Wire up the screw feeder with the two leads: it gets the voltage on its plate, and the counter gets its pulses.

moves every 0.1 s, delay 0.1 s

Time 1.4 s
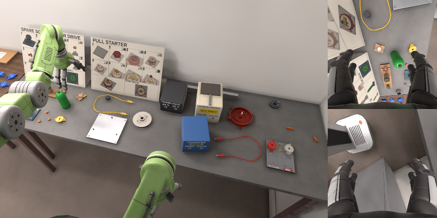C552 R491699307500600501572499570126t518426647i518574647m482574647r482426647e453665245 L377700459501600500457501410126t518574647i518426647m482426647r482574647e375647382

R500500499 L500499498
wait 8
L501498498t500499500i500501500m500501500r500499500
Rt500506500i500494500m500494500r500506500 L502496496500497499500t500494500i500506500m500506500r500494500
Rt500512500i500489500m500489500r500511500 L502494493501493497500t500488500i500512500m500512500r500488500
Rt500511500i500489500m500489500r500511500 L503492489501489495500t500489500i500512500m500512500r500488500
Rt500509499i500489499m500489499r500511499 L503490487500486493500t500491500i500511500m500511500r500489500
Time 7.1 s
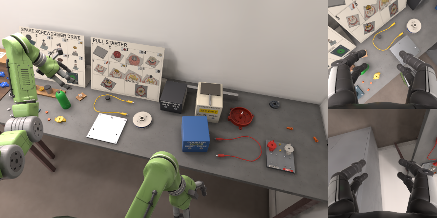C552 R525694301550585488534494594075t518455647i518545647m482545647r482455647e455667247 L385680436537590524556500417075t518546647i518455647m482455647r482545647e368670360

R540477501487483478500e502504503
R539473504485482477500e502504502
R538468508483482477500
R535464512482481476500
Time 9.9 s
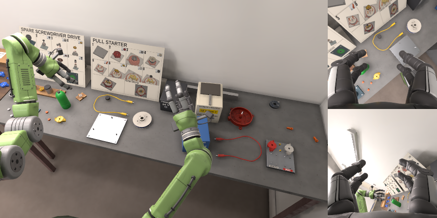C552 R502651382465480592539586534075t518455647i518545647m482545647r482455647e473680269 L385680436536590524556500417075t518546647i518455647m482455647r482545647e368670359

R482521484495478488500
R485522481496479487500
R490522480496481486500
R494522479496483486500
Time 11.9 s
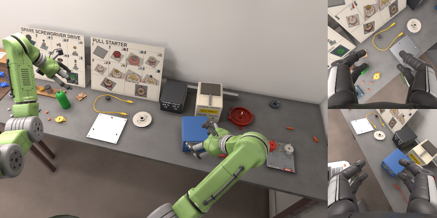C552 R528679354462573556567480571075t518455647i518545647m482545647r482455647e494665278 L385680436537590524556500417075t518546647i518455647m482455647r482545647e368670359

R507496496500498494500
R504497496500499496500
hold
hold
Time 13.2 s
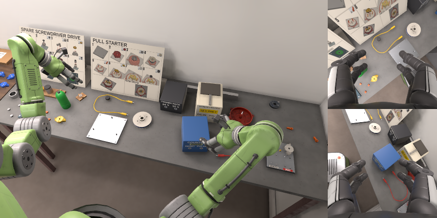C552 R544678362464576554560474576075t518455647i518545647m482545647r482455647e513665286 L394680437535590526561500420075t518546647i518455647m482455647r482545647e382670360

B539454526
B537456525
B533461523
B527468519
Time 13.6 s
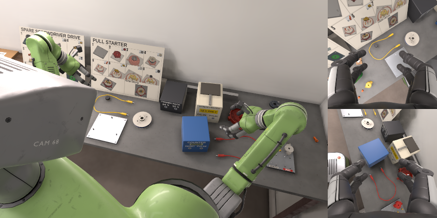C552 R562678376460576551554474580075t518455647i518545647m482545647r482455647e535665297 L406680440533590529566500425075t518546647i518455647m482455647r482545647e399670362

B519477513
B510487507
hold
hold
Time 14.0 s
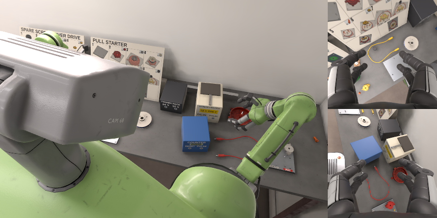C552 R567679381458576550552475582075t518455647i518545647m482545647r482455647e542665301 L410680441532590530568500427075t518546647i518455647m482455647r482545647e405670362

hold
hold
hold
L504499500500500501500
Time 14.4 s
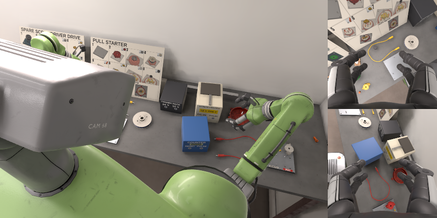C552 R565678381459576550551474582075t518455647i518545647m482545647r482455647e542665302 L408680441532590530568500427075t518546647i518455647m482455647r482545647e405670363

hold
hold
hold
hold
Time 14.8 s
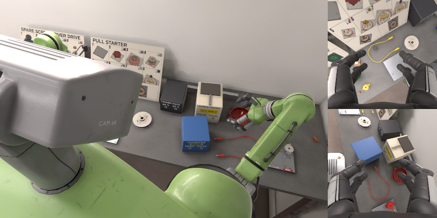C552 R566678381459576550552474582075t518455647i518545647m482545647r482455647e542665302 L409680441532590530568500427075t518546647i518455647m482455647r482545647e405670362

R500501499 L500501499
R501507500e501507501 L501506499e500507501
R501514499e501515501 L501513499e500514501
R500521499e500520500 L500520499e500520501
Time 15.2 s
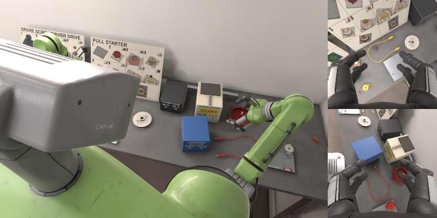C552 R566683381459576550551474582075t518455647i518545647m482545647r482455647e542668302 L409685441532590530568500427075t518546647i518455647m482455647r482545647e405673362

R500525499e499523500 L500525499e501524500
R499524499e500524500 L499524499e500524500
R499522498e500523501 L500522498e500523501
R500521498e501522501 L500521498e500523501
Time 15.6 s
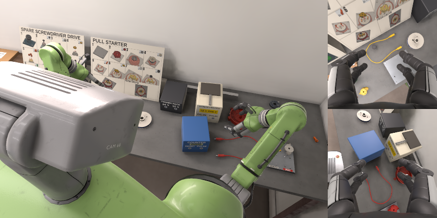C552 R566692381459576550551474582075t518455647i518545647m482545647r482455647e542678301 L409694441532590530568500427075t518546647i518455647m482455647r482545647e405683362

R500521499e501522501 L500521499e500522501
R500520499e501521501 L500520499e500521502
R500521499e501522501 L500520499e500521501
R500520499e501521501 L500520499e500521501
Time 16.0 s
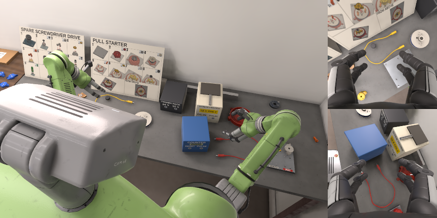C552 R566703381459576550551474582075t518455647i518545647m482545647r482455647e542688301 L409705441532590530568500427075t518546647i518455647m482455647r482545647e405693362

R500516499e501518502 L500516498e500518502
R500509499e502513502 L500509498e500512502
hold
hold
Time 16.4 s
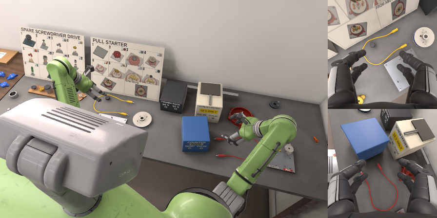C552 R566706381459576550552474582075t518455647i518545647m482545647r482455647e542693302 L409708441532590530568500427075t518546647i518455647m482455647r482545647e405698362

hold
hold
hold
R498505501500496499500
R496511505501492498500
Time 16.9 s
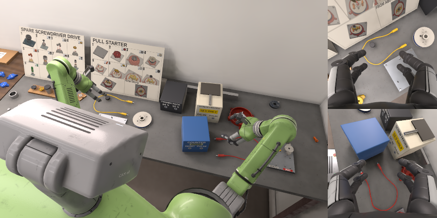C552 R566707381459576550551474582075t518455647i518545647m482545647r482455647e543693302 L409709441532590530568500427075t518546647i518455647m482455647r482545647e405698362

R495517508501488496500
R494520510501485495500
R492522511501483495500
R492523511501483495500 L500499499
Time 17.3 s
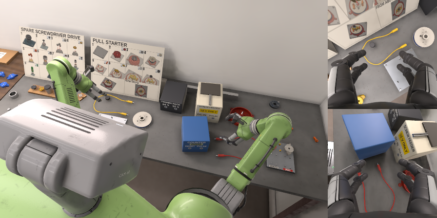C552 R563714385454578542532471590075t518455647i518545647m482545647r482455647e544694307 L409709441532590530568500427075t518546647i518455647m482455647r482545647e405698362

R492522510502483494500
R492520509502484495500
R491518507501488496500
R490517505501493497500
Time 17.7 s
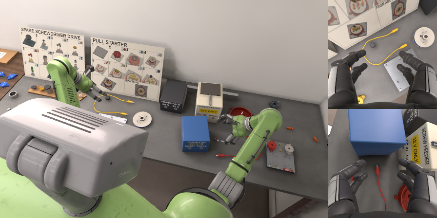C552 R560724390450581531507468594075t518455647i518545647m482545647r482455647e544694313 L409709441532590530568500427075t518546647i518455647m482455647r482545647e405698362

R488517502
R486516499
R486510498500500500500
R488505498
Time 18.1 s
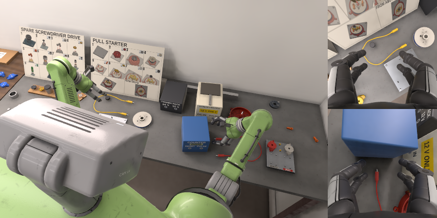C552 R554732391451582529502467595075t518455647i518545647m482545647r482455647e540699312 L409709441532590530568500427075t518546647i518455647m482455647r482545647e405698362

R490501498
R489501497
R483499496
R476499495500501500500
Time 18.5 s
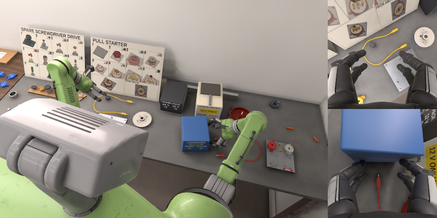C552 R551732391451582529502468595076t518455647i518547646m482545647r482455647e537700310 L410708441532590530568500427075t518546647i518455647m482455647r482545647e405698362

R471499493i500498500
R468500492500501501500i500497500
R467500492500502501500t501499500e484513488
R468500492500502500500i500496501
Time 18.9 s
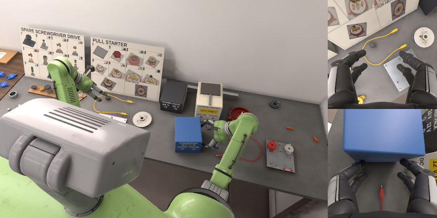C552 R538732388452582531506468594077t518455647i518548646m482545647r482455647e531705305 L409708441532590530568500427075t518546647i518455647m482455647r482545647e405698362

R468500491500502500500i500496501
R468499491500502501500t501499500i500495501
R467500491500502501500
R468500491501502501500i500494500
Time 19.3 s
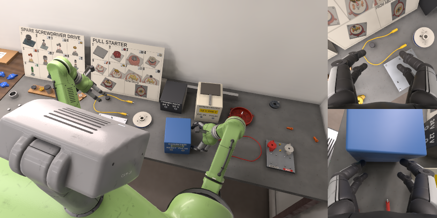C552 R528732385454582533510468594077t518454647i518547647m482545647r482455647e524709299 L409708441532590530568500427075t518546647i518455647m482455647r482545647e405698362

R468500491500502501500
R468499492500503500500
R467499493500503500500
R467500493500503501500
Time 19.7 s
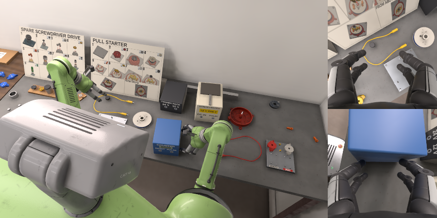C552 R516732382456582536515467593075t519454647i518545647m482545647r482455647e518711292 L409708441532590530568500427075t518546647i518455647m482455647r482545647e405698362

R467500494500503501500
R467500496501503500500
R467500498501503500500t500501500
R467499499500502501500
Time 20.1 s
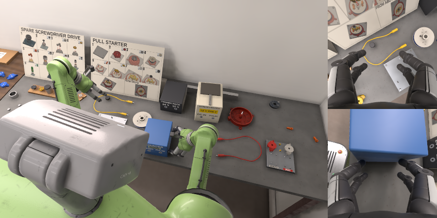C552 R503732381458582539521467592074t519454647i518544646m482545647r482455647e513713287 L409708441532590530568500427075t518546647i518455647m482455647r482545647e405698363

R467499500500501501500i500498500
R467499502
R471500502500501501500i500499500e495503502
R477499502e496503503
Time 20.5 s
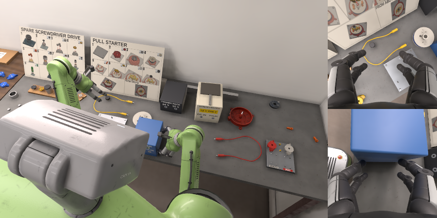C552 R491732381459582540524467591073t518455646i518544646m482545647r482455647e511714287 L409708441532590530568500427075t518546647i518455647m482455647r482545647e405698362

R485499501i500500501e497501503
R491499501t501499500e499500502
Ri500500501e499500502
Ri500501501
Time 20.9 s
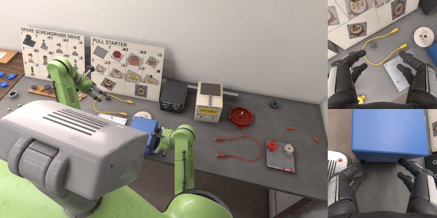C552 R487732382459582540525467591073t518455646i518543647m482545647r482455647e510714287 L409709441532590530568500427075t518546647i518455647m482455647r482545647e405698363

hold
Ri500502500
R499500500t500503498i500498496m500497498r500503498
R508498500t500508492i500492489m500492491r500508491
R520496500499500501500t500512488i500488485m500487485r500513485
R533496501498500503500t500512486i500489487m500489486r500511486
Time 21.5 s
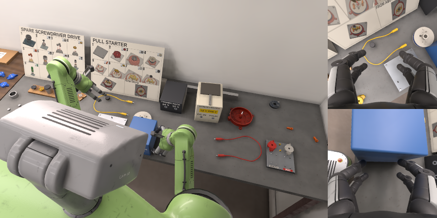C552 R490732382458582540525468591056t519463639i518535638m482536639r482464639e511714288 L409709441532590530568500427075t518546647i518455647m482455647r482545647e405698362

R542497503498500505500t500509491i500490493m500490492r500510492
R548499505497501507500i500497498m500497497r500503497
R550500507497501509500i500496499m500496499r500504499
R550501508497501510500t500502500i500498500m500496500r500504500
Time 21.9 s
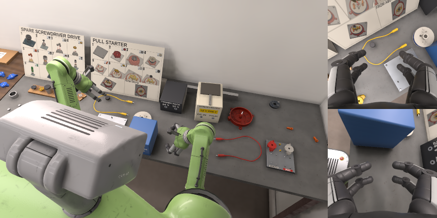C552 R507731384452579537528474592040t519472631i518528631m482529631r482471631e518711293 L409708441532590530568500427075t518546647i518455647m482455647r482545647e405698363

R549501507496501509500t500498503i500493498m500493498r500507498
R550501507496501509500t500509496i500482492m500481492r500519492e528489524
R550501508497501509500t500504498i500496499m500496499r500504499e531488524
R550501508497501509500t500502499i500505502m500504502r500496502e533484524
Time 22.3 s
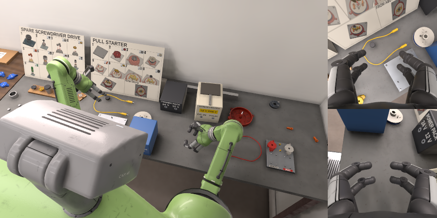C552 R529732387440573534532483593025t519476630i518517627m482517627r482483627e530706303 L409709441532590530568500427075t518546647i518455647m482455647r482545647e405698362

R550501507496501509500e535480524
R550501507496501509500e537478524
R549501507497502508500
R544502507497502508500
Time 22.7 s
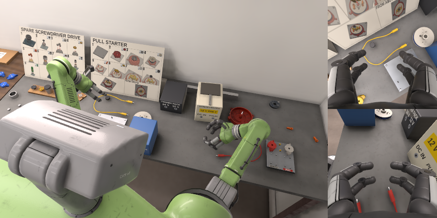C552 R550732390430565531535493594034t519475631i518525630m482524630r482476630e547696313 L409709441532590530568500427075t518546647i518455647m482455647r482545647e405698362

R536504506497501507500
R521508503498501504500
R506511500499501502500
R498508499
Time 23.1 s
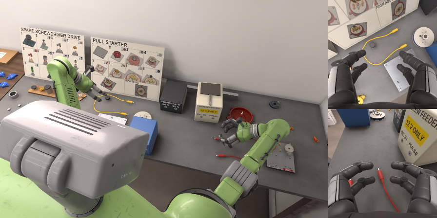C552 R563735392424558529536500593034t519475631i518525630m482525631r482475630e557688319 L409709441532590530568500427075t518546647i518455647m482455647r482545647e405698362

R498502500
hold
R499500499
hold
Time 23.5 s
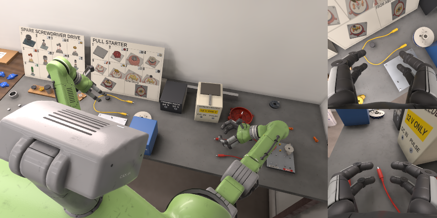C552 R562736393424558529536500593034t519475631i518525630m482525631r482475631e557688319 L409709441532590530568500427075t518546647i518455647m482455647r482545647e405698362

hold
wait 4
R499498499
hold
hold
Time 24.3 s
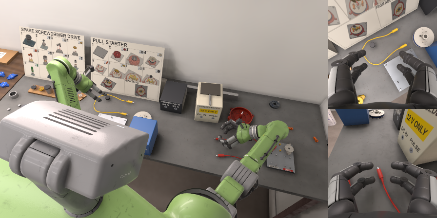C552 R562736393424558529536500593034t519475631i518525630m482525631r482475631e557689319 L409709441532590530568500427075t518546647i518455647m482455647r482545647e405698362

hold
R497505499t500505500i500495500m500496500r500504500
R494510499
R494510499501500500500t500502500i500498500m500499500r500501500
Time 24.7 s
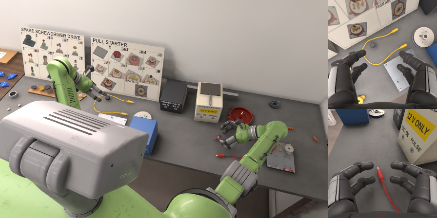C552 R561739393424558529536500593028t519478631i518522630m482522631r482478631e556690319 L409709441532590530568500427075t518546647i518455647m482455647r482545647e405698362

R496508499t500504498i500495498m500494498r500506498
R498507499t500500499i500499500m500499500r500501500
R500506498t500501498i500495498m500495498r500505498
R500503498t500506497i500488495m500489495r500511495
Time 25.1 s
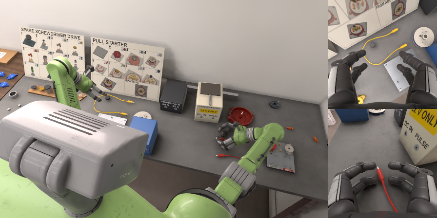C552 R560742393424558530536500593023t519480630i518519630m482519630r482481630e556691319 L409709441532590530568500427075t518546647i518455647m482455647r482545647e405698362

Rt500501500i500498500m500498500r500502500
Rt500499502i500504502m500504502r500496502
Rt500499503i500502504m500502504r500498504
Rt500504502i500497502m500498503r500502503
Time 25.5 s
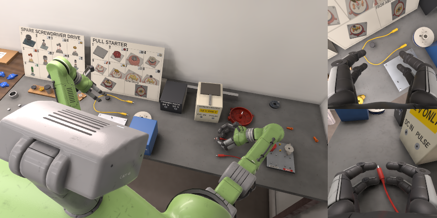C552 R561742393424558530536499593019t519481631i518517630m482516630r482484629e556691319 L409708441532590530568500427075t518546647i518455647m482455647r482545647e405698362

Rt500506501i500496501r500503502
Rt500506500i500495500m500495501r500504501
Rt500505499i500495500m500495500r500505500
Ri500495500m500495500r500505500
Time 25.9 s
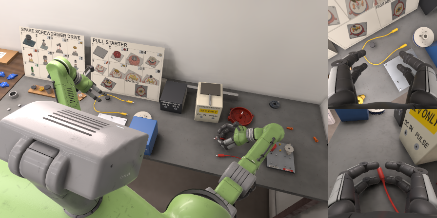C552 R560742393425558530536499593008t519488631i518512631m482512631r482487631e556691319 L409708441532590530568500427075t518546647i518455647m482455647r482545647e405698362

Rt500503500i500495500m500499500r500500501
Rt500503500i500495500r500499500
Rt500504501i500495500r500499500
Rt500504500
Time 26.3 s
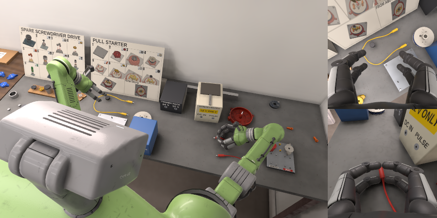C552 R560742393425558530536499593000t519492631i518506631m482512631r482488630e556691319 L409709441532590530568500427075t518546647i518455647m482455647r482545647e405698362

Rt500504500
Rt500503497i500493495m500493497r500507497
Rt500509492i500483487m500484490r500516490
Rt500515487i500475479m500475482r500525482
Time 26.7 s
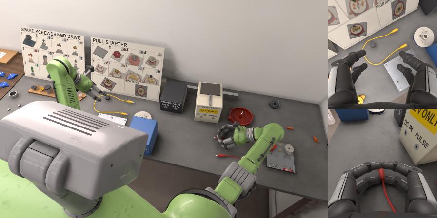C552 R560742393425558530536499593000t519494630i518505630m482511630r482488630e556691319 L409708441532590530568500427075t518546647i518455647m482455647r482545647e405698362

Rt500516487i500475478m500473479r500527480
hold
hold
R499493498500504500500
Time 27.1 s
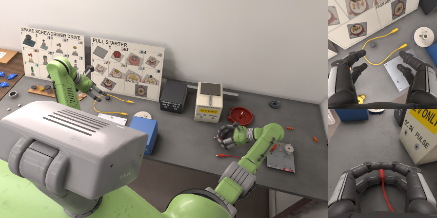C552 R560742393425559530537500593000t519494629i518504629m482511630r482488630e556691319 L409709441532590530568500427075t518546647i518455647m482455647r482545647e405698362

R499485498500509500500
R496481500500513500500
R491482500500516501500m500474480r500527479
R489488501500517501500
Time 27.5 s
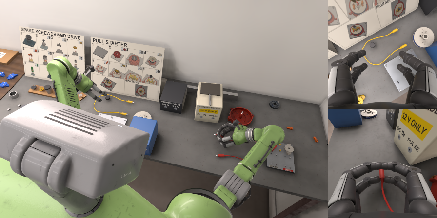C552 R559735394431559543553500585000t519494629i518504629m482511630r482488631e548698311 L409708441532590530568500427075t518546647i518455647m482455647r482545647e405698362

R490494501501517501500
R490497502501518501500
R489498503500518500500
R488498503500518500500
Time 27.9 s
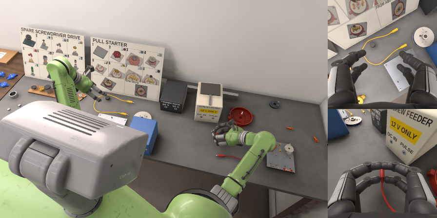C552 R555734395445559559573500568000t519494629i518504629m482511630r482488631e538707301 L409709441532590530568500427075t518546647i518455647m482455647r482545647e405698362

R488498502501518500500
R488499502501517500500
R488499503501517501500
R488499503500518501500
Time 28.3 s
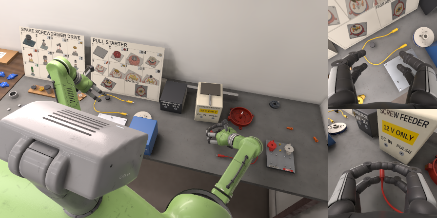C552 R550733397462558572589500546000t519494629i518504629m482511630r482488631e527712293 L409709441532590530568500427075t518546647i518455647m482455647r482545647e405698362

R488499503500518500500
R487499503501518500500
R487499503501518500500
R488498503500518500500
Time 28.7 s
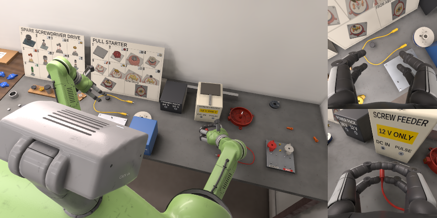C552 R545733400483558579598500521000t519494629i518504629m482511630r482488631e518715285 L409709441532590530568500427075t518546647i518455647m482455647r482545647e405698363

R489498504500518500500
R490499504501518500500
R490500504501518500500
R491499504500516499500i500476480
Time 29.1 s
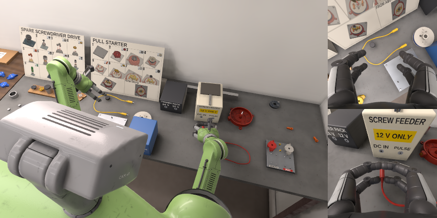C552 R541733402505558581600501494000t519494629i518504629m482511630r482488631e514716280 L409709441532590530568500427075t518546647i518455647m482455647r482545647e405698363

R492499505500513499500
R495500509501510500500
R498502512501507500500
R500502508
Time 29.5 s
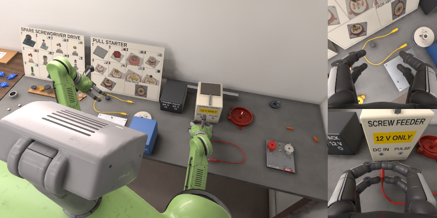C552 R539733406518558580598500478000t519494629i518504629m482511630r482488631e513715283 L409709441532590530568500427075t518546647i518455647m482455647r482545647e405698363

R501500502500501500500
R501500499
hold
hold
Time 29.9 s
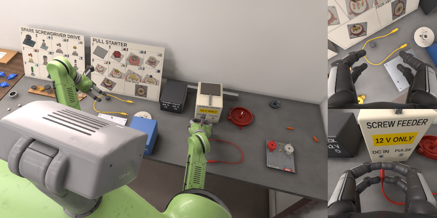C552 R539733407518558579597500477000t519494629i518504629m482511630r482488631e513715284 L409709441532590530568500427075t518546647i518455647m482455647r482545647e405698363

hold
hold
hold
R501500499
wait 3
R503499506500497500500
R505498513500494500500
